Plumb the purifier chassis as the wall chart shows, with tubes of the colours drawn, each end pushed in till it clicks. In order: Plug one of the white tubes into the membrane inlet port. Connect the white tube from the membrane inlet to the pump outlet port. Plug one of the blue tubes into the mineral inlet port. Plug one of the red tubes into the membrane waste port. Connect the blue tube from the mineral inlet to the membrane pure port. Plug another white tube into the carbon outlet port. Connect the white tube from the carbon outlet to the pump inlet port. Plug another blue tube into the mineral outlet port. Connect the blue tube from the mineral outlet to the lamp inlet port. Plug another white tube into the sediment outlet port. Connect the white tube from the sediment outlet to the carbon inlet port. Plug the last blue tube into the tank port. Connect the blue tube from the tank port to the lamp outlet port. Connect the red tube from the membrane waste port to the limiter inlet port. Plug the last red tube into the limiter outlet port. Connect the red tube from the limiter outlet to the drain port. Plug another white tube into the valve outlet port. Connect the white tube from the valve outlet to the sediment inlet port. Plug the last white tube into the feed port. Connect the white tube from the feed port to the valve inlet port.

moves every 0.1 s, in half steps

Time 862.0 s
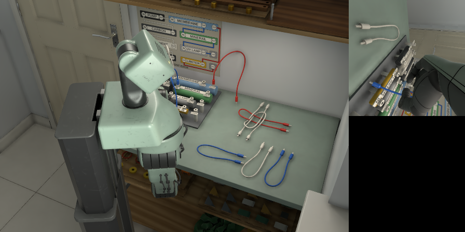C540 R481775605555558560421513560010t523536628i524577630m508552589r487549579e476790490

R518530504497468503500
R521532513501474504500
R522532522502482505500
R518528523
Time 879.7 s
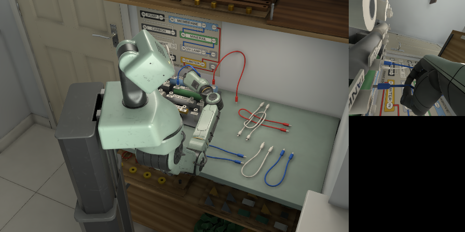C540 R515774648519526595413459528000t522545628i526563630m508553577r487551569e501777507

Rt500493501i498512501m500498510r500497509
Rt500491502i497512501m500501509r500498509
Rt500492502i498507501m500500504r500499508
Ri500501500m500501502r500500506
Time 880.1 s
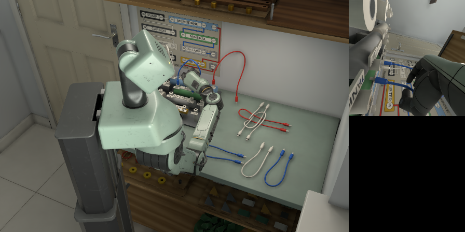C540 R515774648519526595413459528009t522536629i523576630m508553589r487548581e501777507

Rr500501503
hold
Rr500500499
R500500500498500493500t500501500r500500498
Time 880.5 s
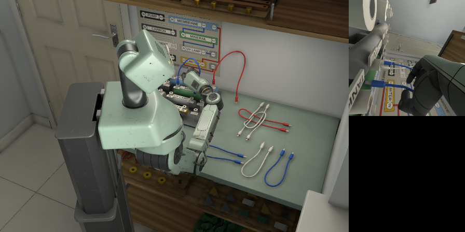C540 R515774648519526595413459528010t522535629i524575630m508553590r487549583e501777507

R500502500494500481500t500502500r500500498
R499506502488500473500r500500498
R501512503487500470500t500502499r500500498
R502518505487498470500
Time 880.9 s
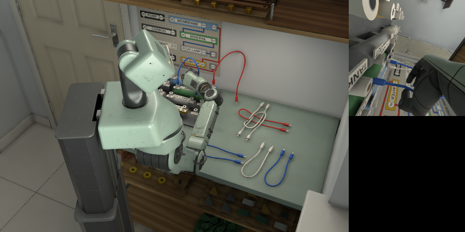C540 R516775648524528593407478530009t522536629i524575630m508553590r487549581e501776508

R502520505489498471500r500499498
R502518505489500475500r500500499
R501516503491500482500
R502510501495500490500
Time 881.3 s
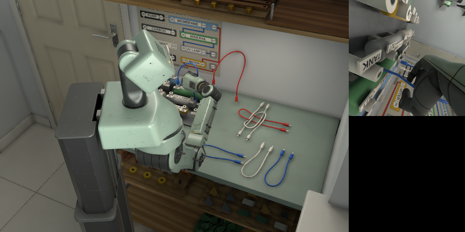C540 R516780649529530591405498531008t522537628i524575630m508553590r487549579e500774510

hold
hold
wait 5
R500500500
R498504499497500501500
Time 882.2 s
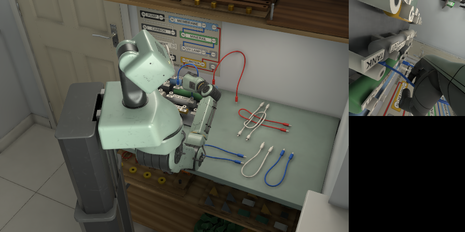C540 R516780649529531591405500531008t522537628i524575630m508553590r487549579e500774510

R496510499490502503500
R493520496486504504500
R490528492484506505500
R489532490484504503500
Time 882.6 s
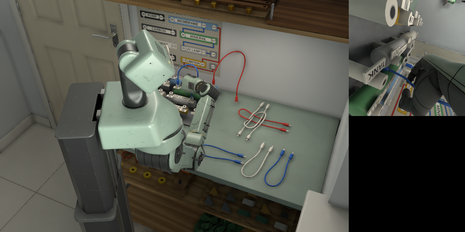C540 R515785648530540587406500533008t522537628i524575630m508553590r487549579e499774511

R489530490489502502500
R491528490492502504500
R492522493
R495514496
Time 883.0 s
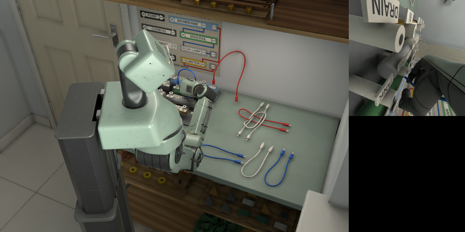C540 R513791646531546584406500535008t522537628i524576630m508553590r487549579e498775510

hold
hold
hold
hold
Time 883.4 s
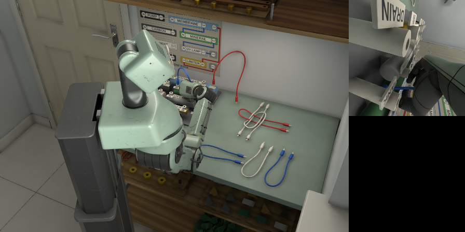C540 R513791646531546584406500534008t522537628i524575630m508553590r487549579e498776510

hold
hold
hold
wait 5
R503498491
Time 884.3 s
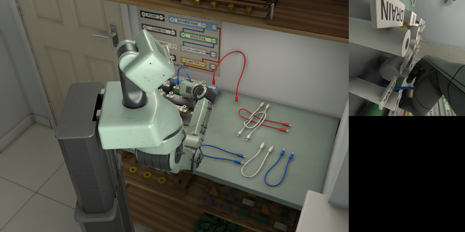C540 R513791646531546584406500534008t522537628i524575630m508553590r487549579e498776510

R506498483
R506500483
R505500487
R501498492
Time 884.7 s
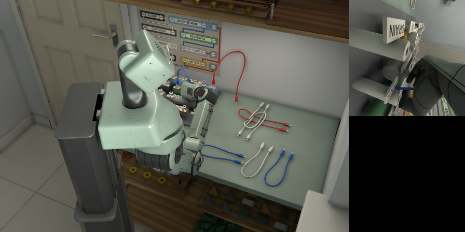C540 R514791642531545584406500534008t522537628i524575630m508553590r487549579e498778507

hold
R500500500m500499500
hold
hold
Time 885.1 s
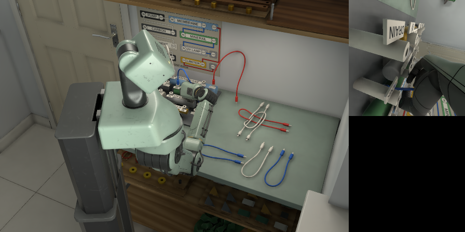C540 R514791642531546584406500534007t522537628i524575630m508552590r487549579e498778507

hold
hold
Rm500501500
hold
hold
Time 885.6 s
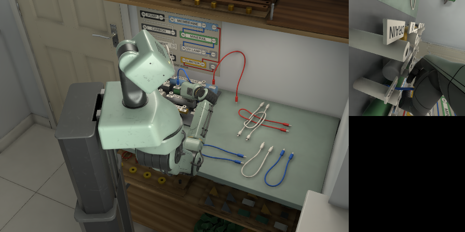C540 R514791642531546584406500534008t522537628i524575630m508553589r487549579e498778507

hold
R501498498t500498500i500502500
R501496498t500495500i499505500
R500492500t500492501i499508500
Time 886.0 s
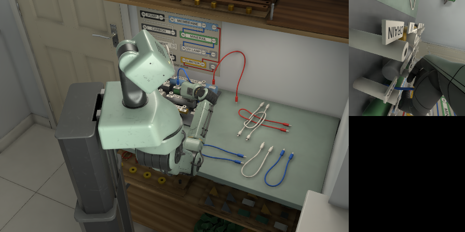C540 R514791642531546584406500534013t522534628i523579630m508553590r487549579e498778507

R500490500t500490501i499510500
R498490499500504500500t500491502i499509500
R497490497500508500500t500494500i499505500
R494492494497512501500
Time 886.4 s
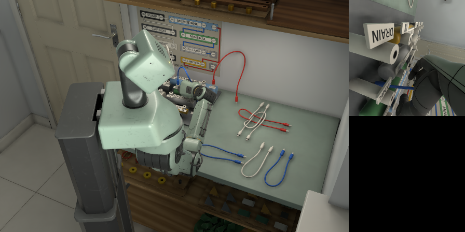C540 R513788642534546582408500538028t522524629i522589630m508553590r487549579e497778506

R492494493497518501500
R488496492495524502500
R489498490495526502500
R491500490497522501500
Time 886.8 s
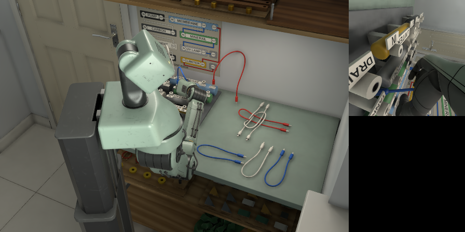C540 R512788639547549573416500553028t522523629i522589630m508553590r487549579e492781504

R494500494497516501500
R497498497
R498500499500502500500
hold
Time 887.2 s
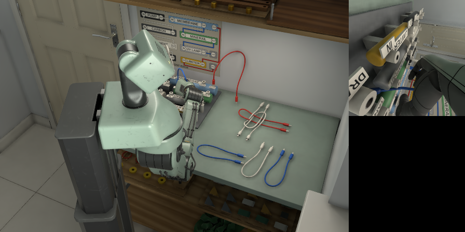C540 R511788639550550571418500558028t522523629i522589630m508553590r487549579e490782503

hold
hold
R500500500500510500500
R500500500497520501500
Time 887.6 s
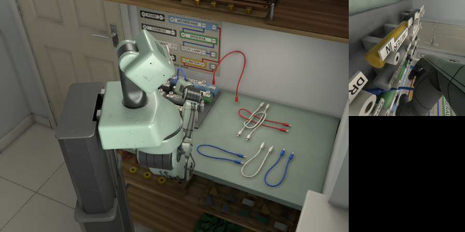C540 R512788639554550568422500562028t522523629i522589630m508553590r487549579e490782503

R498500499497526501500
R498500499499532502500
R500502500499534502500
R504502501497534501500
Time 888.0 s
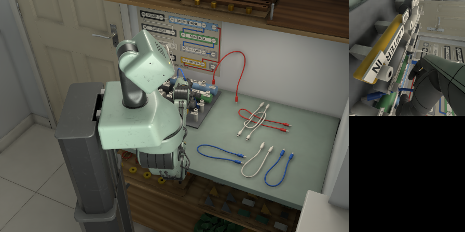C540 R512789638567552553438500579028t522523629i522589630m508553590r487549579e485782504

R504502501497530501500
R502504501500522500500
R503502499500512500500
hold
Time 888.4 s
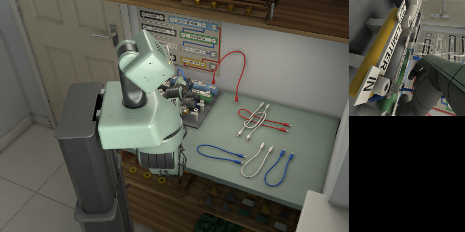C540 R513790638573553542450500586028t522523629i522589630m508553590r487549579e482780507

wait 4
R500500500
R500502500
hold
hold
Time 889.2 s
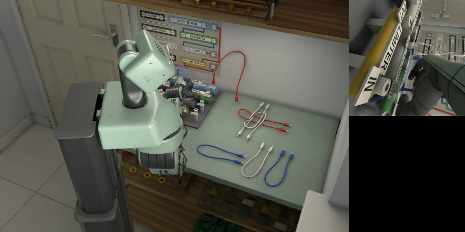C540 R513790638573553543450500586028t522523629i522589630m508553590r487549579e482780507

hold
R499500496497486501500t500504500i500496500
R501500492494472500500t500507500i501493500
R503498491493466502500t500510500i501495500
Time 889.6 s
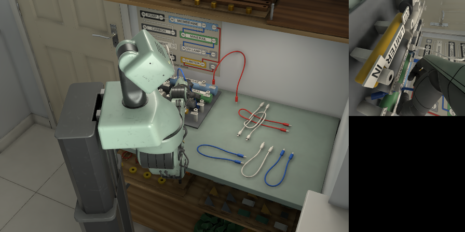C540 R513790637567555550438503579021t522528629i523584630m508553590r487549579e484781506

R504498489492464504500t500503500i501495500
R504500489492462504500t500501500i501495500
R503502491493464502500i500496500
R503502492493464502500t500502500
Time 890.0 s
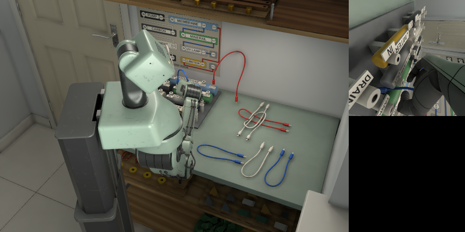C540 R513791635551559563420506559015t522531629i523578630m508553590r487549579e490781505

R502504494490464503500t500500499
R502504494492464504500t500503499i501496499m500499499r500500499
R501506496492468504500t500501500i500499500m500499500r500500501
R503506499493474502500t500501500i500499500
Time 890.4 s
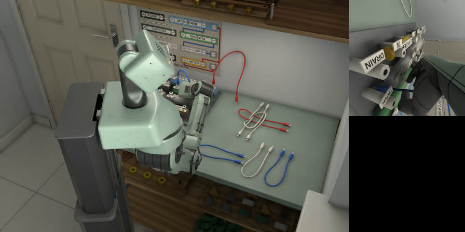C540 R512792635533563570407507537012t522534629i524576630m508552589r487549579e496777508

R503504499495482502500t500501500i500502500
R501502498497490501500
R500500500i500501500r500499500
hold
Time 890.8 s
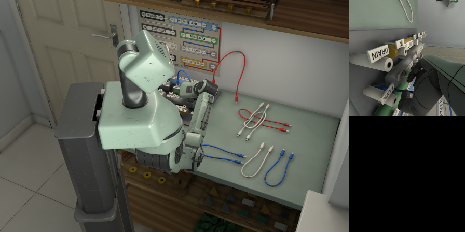C540 R512792635528564571405507531011t522535628i524578630m508552589r487548580e499775510

R500500500
R500500500502500501500t500498500i500502500
R503498499511500499500
R504496499520500498500
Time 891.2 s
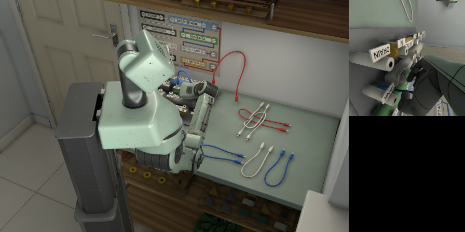C540 R512792635528560575405506531014t522533628i524580630m508552589r487548580e499776509

R504496499524500498500
R502496501526498498500
R502498501525498496500
R504496501525498496500
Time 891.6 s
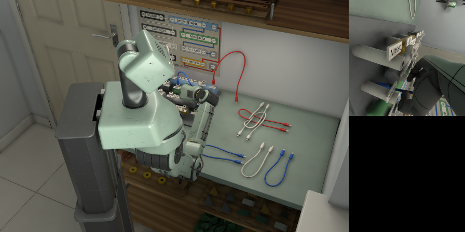C540 R513790636529545585405503531014t523533628i524580630m508552589r487548580e497781503

R504496499526498498500
R504496499524498498500i499500500
R502498501515500499500r500501500
hold
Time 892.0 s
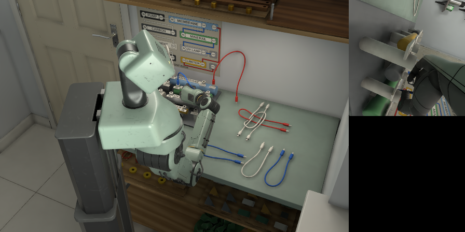C540 R514789636529533590405499531014t523533628i523580630m508552589r486549580e497783499

hold
hold
R491500490
R482498485498504499500r500499499
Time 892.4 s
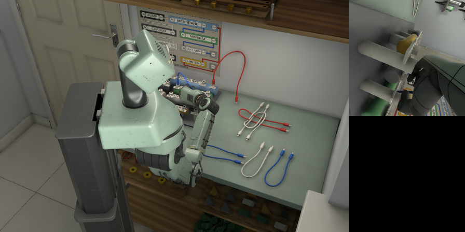C540 R512789635529533590405499531014t523533628i523580630m508552589r486549580e496784498

R477498481497508501500
R475494481497510503500
R473496480495514502500
R473492480493518502500
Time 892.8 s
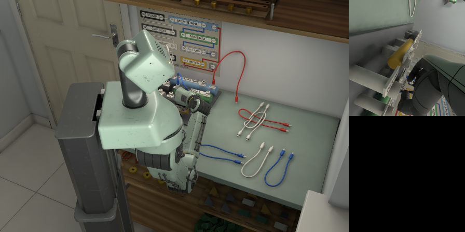C540 R507789631537537585408499540014t522533628i523580630m508552589r486548579e492787493

R470490477492522504500
R470486475492524504500
R473484474492522504500r501500500
R477482475492520504500
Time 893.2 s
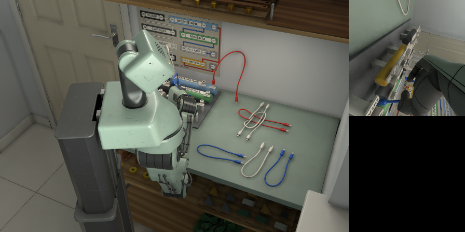C540 R501786625549543576416499555014t523533628i523580630m508552589r487548579e486790489

R479482476492518504500r500500501
R481480476495516502500
R483482475497510501500
R486484478497506501500
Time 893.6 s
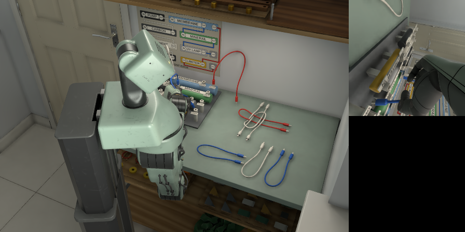C540 R498782619555547569422500563014t523533628i523580630m508552589r487548580e482791488

R494490487
Rt499500500
hold
Rr500500499
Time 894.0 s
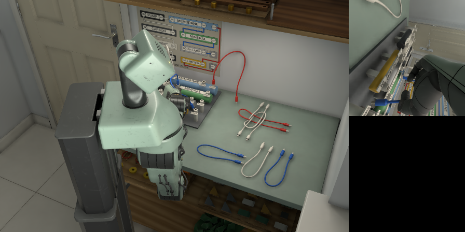C540 R497781618556547568423500563014t522533629i523580630m508552589r487548580e482791487

hold
hold
hold
hold
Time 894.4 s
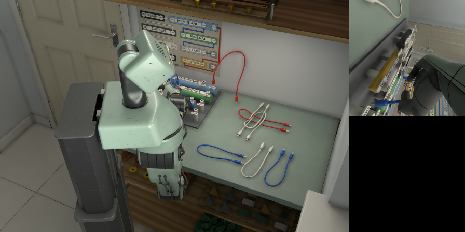C540 R497781618556547568423500563014t522533629i523580630m508552589r487549580e482791487

Rt500500501
hold
hold
hold
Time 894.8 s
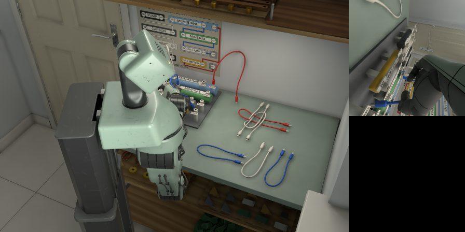C540 R497781618556547568423500563015t522532629i523580630m508552589r487549580e482791487

hold
hold
Rt500500499r500499499
hold
hold
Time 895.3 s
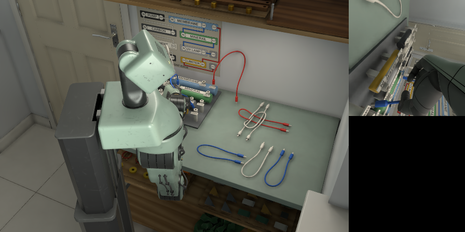C540 R497781618556547568423500563015t522532629i523580630m508552589r487548580e482791487

hold
R498498499
R497488501t501500500
R496476501500502500500
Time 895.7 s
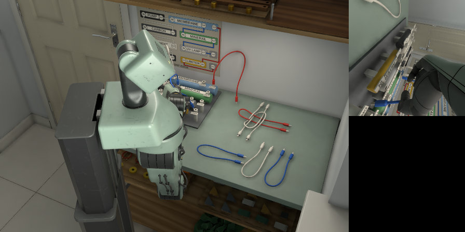C540 R497779619556547568423500563015t522532628i523580630m508552589r487548580e482791488

R489470501500506500500r500501500
R484470503500512500500
R479476506500516500500
R475484506501520498500
